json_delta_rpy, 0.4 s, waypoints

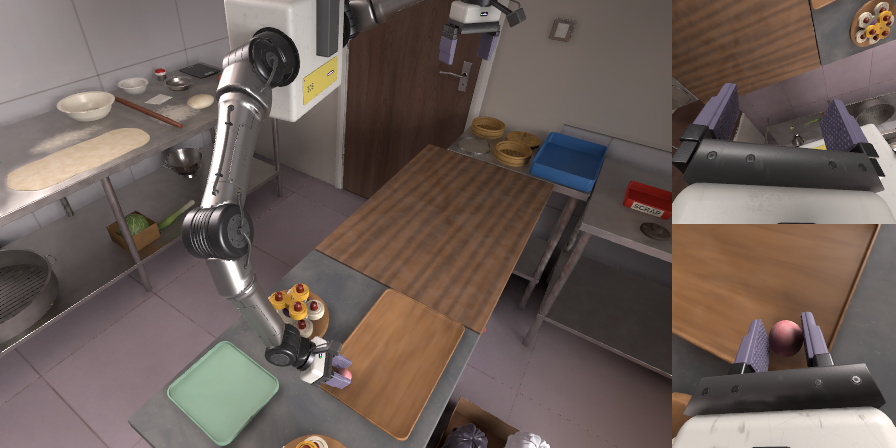R 385 -482 832, 77 28 -57, 34 -94 0, 38. L 449 -8 1462, 0 -2 -100, -68 -74 2, 94. Base. Camera 563 -977 1740, -30 71 -64, 91 41 3

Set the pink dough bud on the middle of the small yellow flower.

{"right": {"position": {"x": 0.0, "y": 0.0, "z": 12.0}, "rotation": {"roll": 0.0, "pitch": 0.1, "yaw": -0.1}, "grip": 0.37}, "base": {"forward": -0.2, "left": 0.0, "turn_left": 0.0}}
